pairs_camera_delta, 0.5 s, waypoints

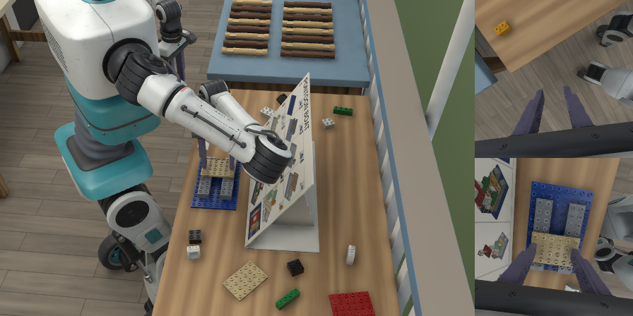R -56 17 1415, 1 70 71, -100 -6 7, 69. L -202 -260 1646, 1 70 71, -48 63 -61, 39. Base. Camera 1067, -1 -70 -71

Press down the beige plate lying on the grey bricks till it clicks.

R: position x=+0 y=+14 z=+13 rotation rx=+0.1 ry=-0.7 rz=+0.8 | base forward=+0 left=+0 turn_left=+0.0
